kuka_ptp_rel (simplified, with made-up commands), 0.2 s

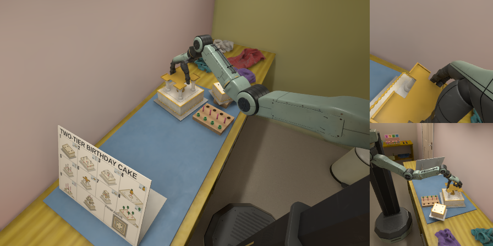R joints -62 56 55 8 -73 -12, 420 743 202, 0 4 -100, 27 96 4, 103, tips 19 -4 149, 31 119 151, 8 118 150, -13 52 68. Torso joints 618. Base. Camera -319 293 790, 57 33 -75, 49 -87 -1

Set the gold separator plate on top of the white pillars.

PTP_REL {A1 0.04, A2 -0.31, A3 -0.68, A4 0.07, A5 0.98, A6 -0.19}
GRIP(88.2)
